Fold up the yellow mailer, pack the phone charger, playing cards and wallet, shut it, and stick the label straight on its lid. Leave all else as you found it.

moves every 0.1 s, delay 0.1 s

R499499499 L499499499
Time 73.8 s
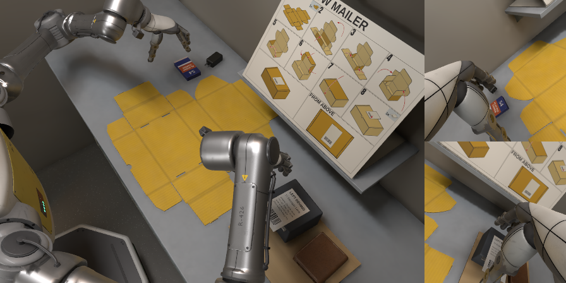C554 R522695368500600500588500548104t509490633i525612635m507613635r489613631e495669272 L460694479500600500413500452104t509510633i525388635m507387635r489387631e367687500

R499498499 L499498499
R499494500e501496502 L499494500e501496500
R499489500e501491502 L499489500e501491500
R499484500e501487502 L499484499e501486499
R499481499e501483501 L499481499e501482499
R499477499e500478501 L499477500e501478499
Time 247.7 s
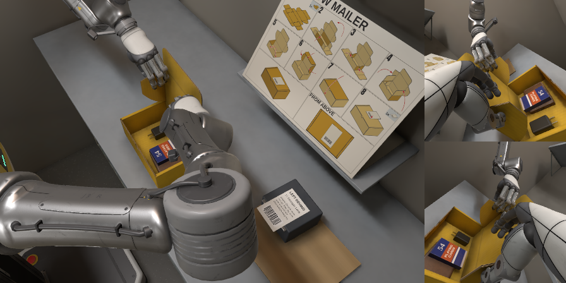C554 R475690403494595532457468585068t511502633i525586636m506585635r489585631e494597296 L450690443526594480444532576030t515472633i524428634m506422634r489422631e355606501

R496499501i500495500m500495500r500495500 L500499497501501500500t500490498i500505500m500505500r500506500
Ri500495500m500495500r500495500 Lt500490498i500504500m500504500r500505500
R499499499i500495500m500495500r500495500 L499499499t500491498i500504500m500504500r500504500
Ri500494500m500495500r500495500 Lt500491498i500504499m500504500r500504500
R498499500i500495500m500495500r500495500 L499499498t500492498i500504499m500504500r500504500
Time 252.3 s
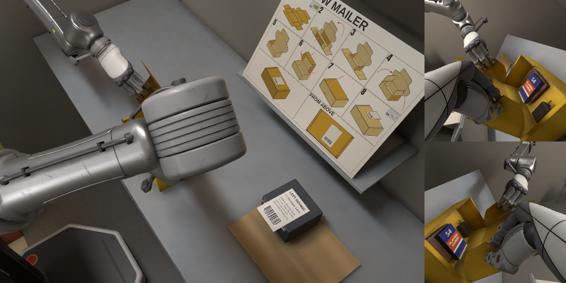C554 R466696396531581550440476577000t515529633i522545632m506546633r489551631e491585317 L440696437558581507457523587000t517457633i524441635m506443634r489445632e334633504

R489513493507499489500t499509498e519566446 L491513494507500488500
R491512492507499490500t499509497e514581424 L492512493507500489500
R493512491507499489500t499509497e502587426 L491513494507500488500
R494513491508499488500t499509498e492585434 L490514495507500487500t502488496r500501499e484527493
R493515491509499487500t499509498e482581442 L489516497508500486500e470548481
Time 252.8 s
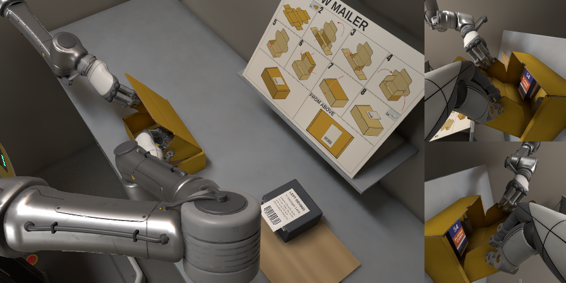C554 R461703393547566559435480574000t515530633i522545632m506547633r489551631e496624286 L436702435574565517461521590000t517457633i524442635m506443634r489445632e324651501

R495516491509500488500t499509498e477571451 L490517498508501487500e461559473
R496514492508500490500t498508498m499498499e479552466 L489514499507500489500
R498510494506500493500t498508498e484533479 L493510500505499492500
R499506496503500496500t498507498 L497506501503499496500t502487495r500506498
Rt498507498i499493497m500496498
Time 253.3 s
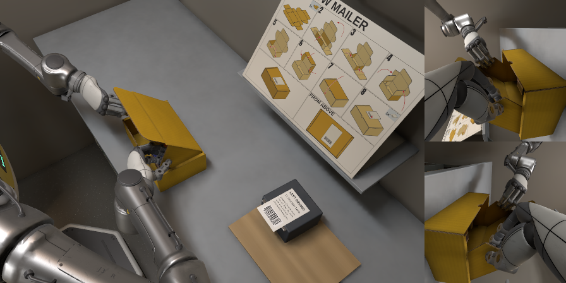C554 R460708390558549566432484572000t515531633i523546633m506548634r489551631e488647270 L432708435584548523465517592000t517457633i524443634m506441635r489441633e309671490

Rt497506499 L500500500500500500500
Rt497506498
R500501499t497507498i497494497
Rt497507498 L500501500
Rt497507498e498500499 Le497504494
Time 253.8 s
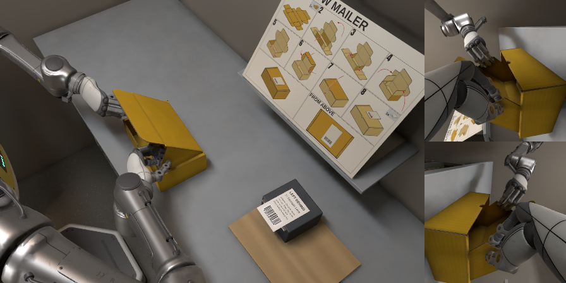C554 R460709389558548566432484572000t515531633i524546633m506547634r489551631e487648270 L432708435585548523466516593000t517457633i524444634m506441635r489441633e310671490

Rt497507498e497499498 Le495503492
R500501499t497507498e497498499 Le495502490
Rt497507499e496497499 Le494502489
Rt497507499e495497499 Le493502486
Rt497507498e495496499 Le493502485
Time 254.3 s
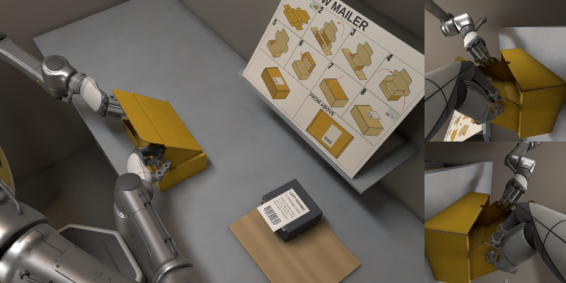C554 R460709389558548566432484572000t515531633i523546633m506547634r489551631e485647270 L432708435585548523466516593000t517457633i524443634m506441635r489441633e307671485

Rt497507498e494496499 Le493502483
Rt496507498e494496499 Le493501482
Rt496507498e493495499 Le493500481
Rt496507498e493495499 Le493500480
Rt496507498e492495499 Le493499480
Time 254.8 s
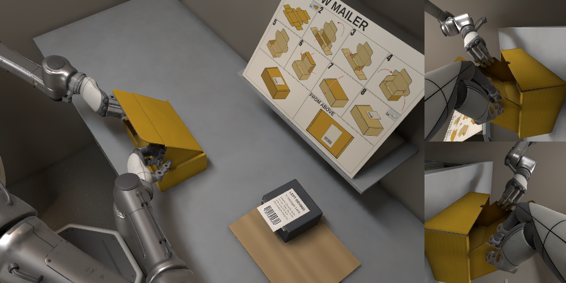C554 R460709389558548566432484572000t515531633i523546633m506547634r489551631e482644269 L432708435585548523466516593000t517457633i524443634m506441635r489441633e303671476

Rt496507498e493495499 Le496498482
Rt496507498e493495499 L499500500e496499482
R500500499t496507498e494496499 Le497500484
Rt496507498e495497499 Le498499487
Rt496507498m499496497e497497500 L499499500e498498491
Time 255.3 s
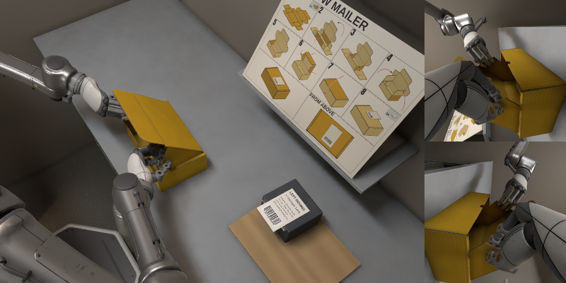C554 R460709389558548566432484572000t515531633i523546633m506547634r489551631e478642269 L432708435585548523466516592000t517457633i524443634m506441635r489441633e301669468

Rt495506498 Le499499494
Rt495506498
Rt495506498m501495497
Rt495507498m501495497
Rt495507498
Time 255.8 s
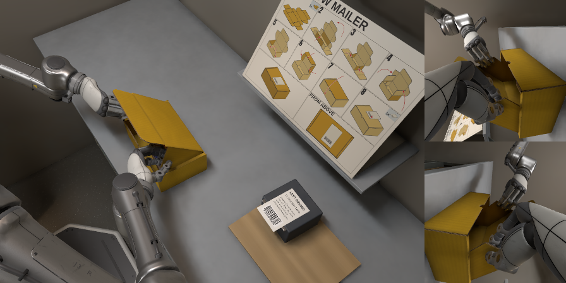C554 R460709389558548566432484572000t515531633i523546633m507547633r489551631e478642269 L432708435585548523466516592000t517457633i524443634m506441635r489441633e301669466

Rt495506498m498497498
R499499500t495506498
Rt495506498
Rt494507498m500495497
Rt494507498 Lt502487495m500501500r500508496
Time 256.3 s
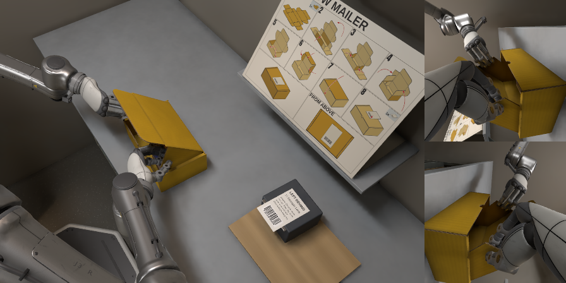C554 R460709390558548566432484572000t515531633i523546633m505547633r489551631e478642269 L432708435585548523465516592000t517457633i524443634m506441635r489441633e301669466

Rt494507498
Rt494507498m500497498
Rt494507498
Rt494507498
Rt494507498
Rt497504499i499497498m499498499
Rt500501500i500499500m500499500 Lt502487495r500507497
Rt500499500i500501500m500501500r500501500
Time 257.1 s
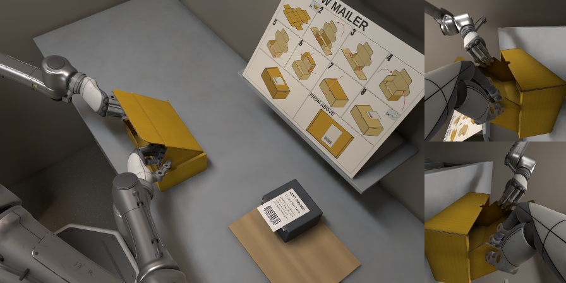C554 R460709390558548566432484572001t515530633i523547633m507548634r489551631e478642269 L432708435585548523465516592000t517457633i524444634m506441635r488441633e301669466

hold
Rt500499500m500501500r500502500
Rt500499500i500501501m500501500r500502500
Rt499496500i500504501m501505500r500505500
Rt499492501i501516503m501512501r500508500
Rt498490501i501520502m500520502r500512500
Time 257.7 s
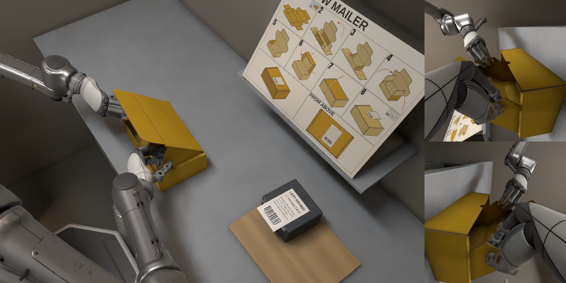C554 R460709390558548566432484572012t515525633i523553634m508554634r489557631e478642269 L432708435585548523465516592000t517457633i524444634m506441635r488441633e301669466

Rt498489501i501525502m500521501r500522501
Rt498489501i500516500m499520501r500517500
Rt498489500i500516499m499515500r500517500 Lt501487495r501507497
Rt498489499i500513499m499513500r500511499 Lt501487495
Rt498489500i501513500m500512500r500513500 Lt501487495
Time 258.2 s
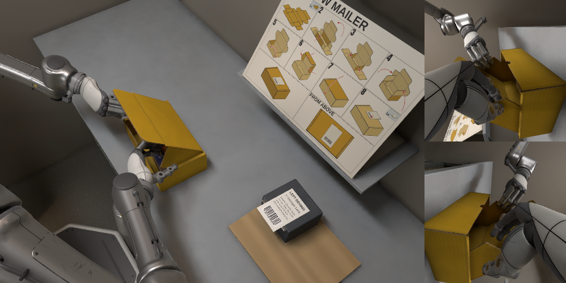C554 R460709390558548566432484572058t512508634i524583635m507583635r489583632e478642269 L432708435585548523465516592000t517457633i524443634m506441635r489441633e301669466

Rt498489500i501512500m500512500r500512500 Lt501487495r500506497
Rt498489500i500511500m500511500r500512500 Lt501487495
Rt498490499i500511500m500511500r500511500 Lt501487495
Rt499490498i500511500m500511500r500511500 Lt501487495r500506498
Rt499490496i500509500m500511500r500511500 Lt501487495i499509496
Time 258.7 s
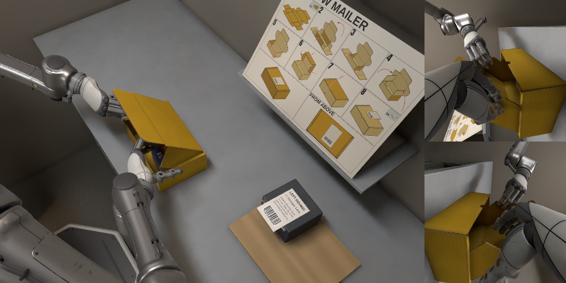C554 R460709390558548566432484572094t509491633i525602635m507602635r489602632e478642269 L432708435585548523465516592000t517457633i524443634m506441635r489440633e301669466

Rt499488494i500509500m500511500r500511500 Lt501487495
Rt499489494i500510498m500511498r500511498 Lt501487495
Rt499488495i500511496m500511496r500511496 Lt501486495
Ri500507496 Lt501486495
Rt500497499i500507496 Lt501486495
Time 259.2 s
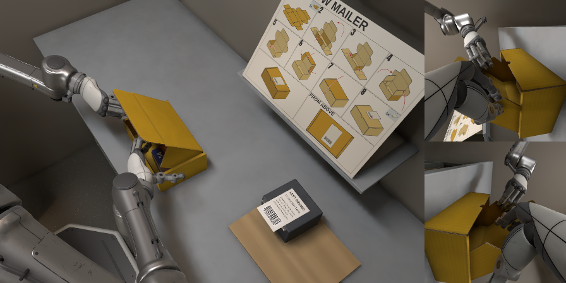C554 R460709390558548566432484572104t507474626i525614634m507618632r489619628e478642269 L432708435585548523465516592000t517458633i525444634m506441635r489440633e301669466

Rt500501500 Lt501486495
Rt500503501i500505497 Lt501486495
Rt500503501i500504497 Lt501486494
R499499499t500503501i500504497 Lt501486494
R497498497t500503501i500504497e503496501 Lt501486494
R494495496t500503501i501504497e505493502 Lt501486495
R491493495t500503501i501504497e504493501 Lt501486495
R490491494i501504497e502494498
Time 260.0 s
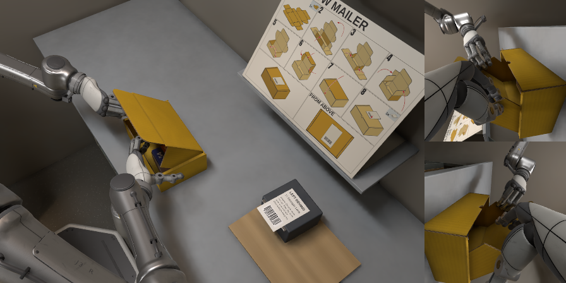C554 R459708388558548566432484572104t508480628i525615634m507620631r489620628e479640269 L432708435585548523465516592000t517458633i525444634m506441635r489441633e301669466

R488490492t500502501i500504497e501494495
R489490490t500502501i500504497
R490490487i500504497
R493490484i500504497
R497491482501501501500i500505497
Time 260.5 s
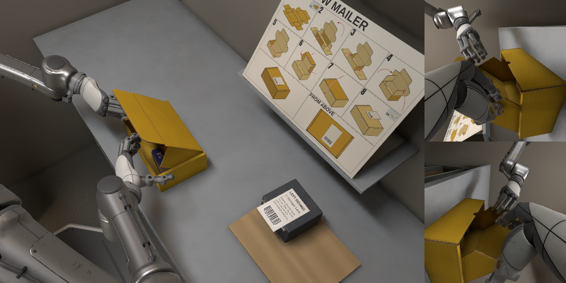C554 R453703383558548566432484572104t508483629i524615634m507620631r489620628e478636264 L432708435585548523465516592000t517458633i525444634m506441635r489441633e301669466

R502493481503504502500i500505497
R502498478507511505500i501504497
R501503473512520509500i501504497
R500505471516525510500i501504497e443535460
R500505472517525508500i500504497e441536467
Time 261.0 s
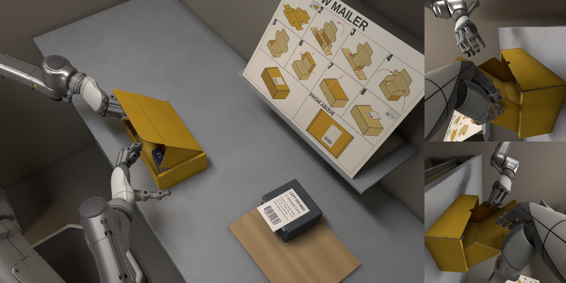C554 R455701371566547559451468581104t508483629i525615634m507620631r489620628e462642247 L432708435585548523465516592000t517458633i525444634m506441635r489441633e301669466

R504505477514519505500i500504497e456524479
R511504485508508501500i500504497e480507489
R524504494504497496500i500504497e501493496
R539506503504488492500i500504497e516488504
R552508511505481490500i500504497e526490515
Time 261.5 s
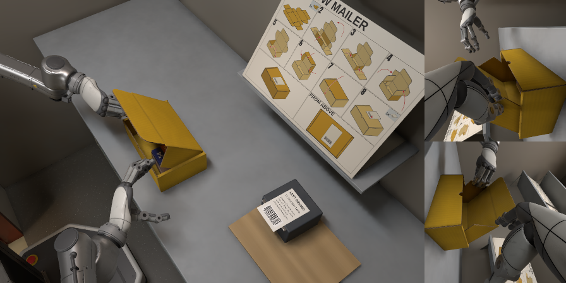C554 R463704362572540556464452580104t508483629i524615634m507620631r489620628e454644242 L432708435585548523465516592000t517458633i525444634m506441635r489441633e301669466

R560510518506477489500i501504497e536494529
R562510523507476489500i501505497e543498543
R557510526507477491500i501505497e542503553
R543507522506483494500i500505497e530506546
R521503511503492497500i500504497
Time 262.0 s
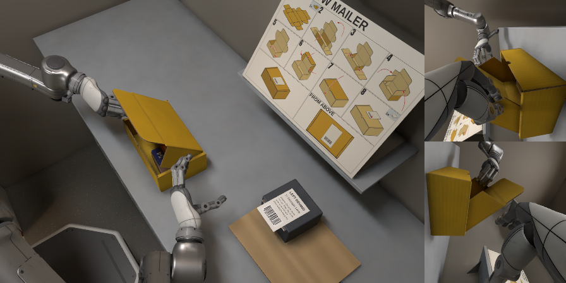C554 R493708375548520585428453551104t508483629i525615634m507620631r489620628e474644264 L432708435584548523465516592000t517458633i525444634m506441635r489441633e301669466

Ri500504497
Ri500504497
Ri500504497
Ri500504497
R501499501i501504497
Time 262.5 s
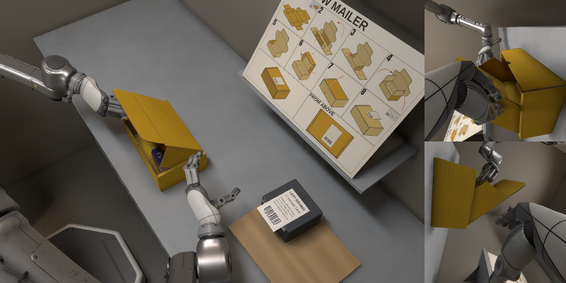C554 R496709376545518587425454548104t508483629i524615634m507620631r489620628e474644265 L432708435585548523465516592000t517458633i525444634m506441635r489441633e301669466

R510500507499498498500i501504497
R521501514496496497500i501504497
R525497519487496497500i500504497
R522491521477496496500i500504497
R517485524466497497500i500504497
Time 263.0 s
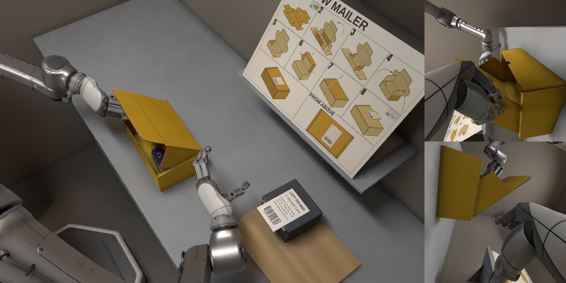C554 R504709383542527587421463549104t508483629i525615634m507620631r489620628e481638271 L432708435585548523465516592000t517458633i525444634m506441635r489441633e301669466

R513482527458498498500i500504497
R508483525459502500500i500504497
R504485522464505501500i501504497
R500488521466506502500i501504497
R498489523466509503500i501505497
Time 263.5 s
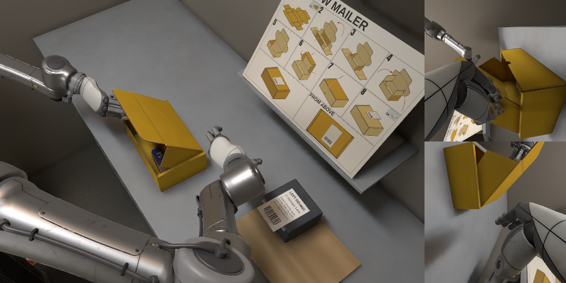C554 R510704395544575550422503563104t508483629i525615634m507620631r489620628e496607291 L432708435585548523465516592000t517458633i525444634m506441635r489441633e301669466

R494491526465513505500i500505497e510421608
R491493524469516506500i500504497e497436605
R486496522475518506500i500504497e489461583
R477502522481521507500i500504497e490493559
R469508524485524508500i500504497e490508547
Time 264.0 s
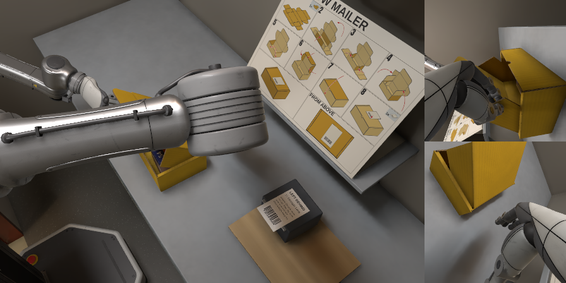C554 R505701405541591494439532572104t508483629i524615634m507620631r489620628e496584333 L432708435585548523465516592000t517458633i525444634m506441635r489441633e301669466

R466511527489527508500i500504497
R463512528491529508500i501504497
R463512526493528507500i501504497
R466512523495525506500i501504497e488515531
R472511516496520505500i500504497
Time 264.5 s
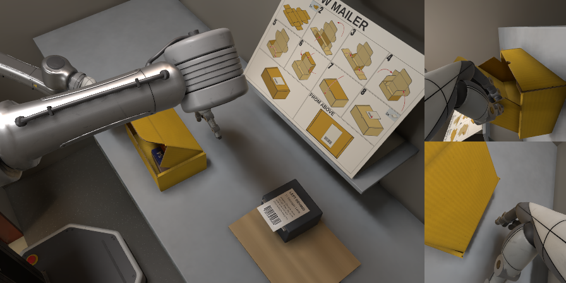C554 R486708418516591462475541588104t508483629i525615634m507620631r489620628e490591353 L432708435585548523465516592000t517458633i525444634m506441635r489441633e301669467

R479509509498515503500i500504497
R484508503499510501500i500504497
R487507499500507500500i500505497
R488506497500505500500i500505497 Lt502485494
R490505497500504500500i501504497
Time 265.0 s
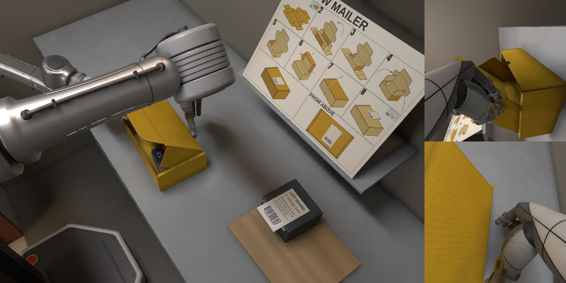C554 R476713421503590456494544590104t508483629i524615634m507620631r489620628e488596357 L432708435585548523465516592000t517458633i525444634m506441635r489441633e301669466

R492504497499503500500i501504497
R494503497499502500500i501504497
R496501497500501500500i500504497
Ri500503497
Ri501505496
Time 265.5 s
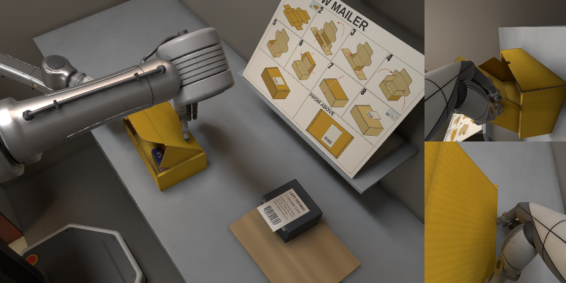C554 R473714421501589455498545589104t508483629i524615634m507620631r489620628e488597357 L432708435585548523465516592000t517457633i525444634m506441635r489441633e301669466

Ri501505496
Ri501504498
Ri500500501
hold
hold
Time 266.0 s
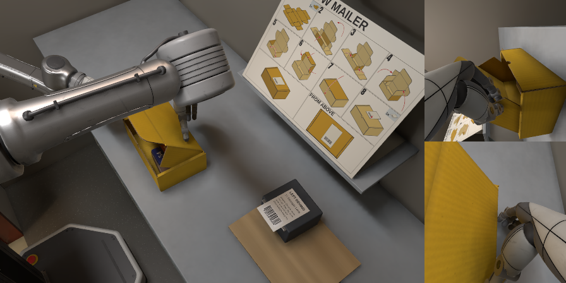C554 R473714421501589455497545589104t508483629i525621630m507620631r489620628e488597357 L432708435585548523465516592000t517457633i525444634m506441635r489441633e301669466

Ri500499500
R500499498
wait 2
Lt502490496i499506497r500504499
Lt501497499i500502499r500501500
Lt500501500i500499500m500499500r500499500
hold
Li500499500m500498500r500499499
Lt500501500i500499500r500499500
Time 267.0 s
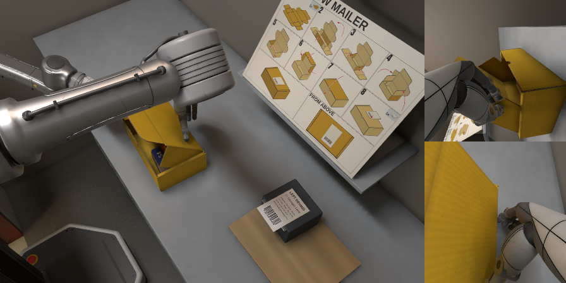C554 R473714420501589455497545589104t508483629i525619631m507620631r489620628e488597357 L432708435585548523465516592002t517459633i525442634m506440635r489439633e300669466

Lt500503500i500497500m500496500r500496500
Lt499509500i500491500m500491500r500492499
Lt498510501i500491501r500492499
Lt499506501i500493501r500494499
Lt500501501i500496501
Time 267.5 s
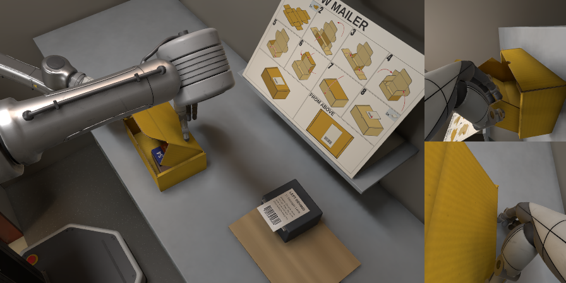C554 R473714420501589455497545589104t508483629i525619631m507620631r489620628e488597357 L432708435585548523465517592021t515469634i525433635m506431635r489431632e300669466

hold
hold
L497497497
L494494495
L490491493
L487489492
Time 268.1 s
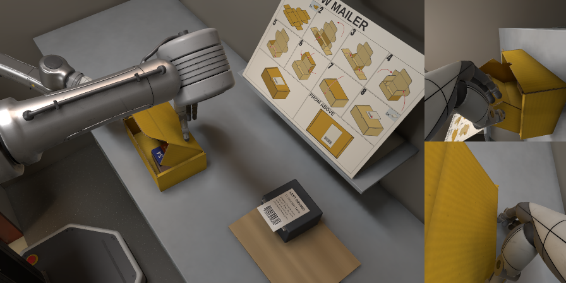C554 R473714420501589455497545589104t508483629i525619631m507620631r489620628e488597357 L430706434585548523465516592021t515468634i525431635m506430635r489430632e299667467

Rt500501500 L484488493
L482487496
L481488501
L482489508498501499500
L483492517490505499500
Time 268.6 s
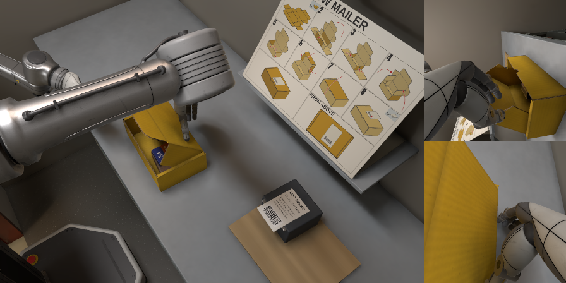C554 R473714420501589455497545589104t508483629i525619631m507620631r489620628e488597357 L420700434585548522466518592021t516468634i525431635m506430635r489429632e289662467

L483494525481510499500
L483493528474514500500
Rt500500501 L484491527472515503500
L488489518480512507500
L492486506490508510500
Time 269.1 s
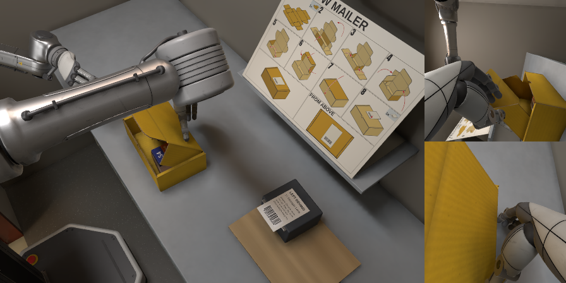C554 R473714421501589455497545589104t508482629i525619631m507620631r489620628e488597357 L411696445583553482484553583021t516468634i525431635m506430635r489429632e286658468

R499499498500501500500 L490482496495506514500
L487478491496504517500
R499499498501501500500t500502500 L484475488495503519500
R499499499501502500500 L482473487494503521500
R499499499500502500500 L483473487493504523500
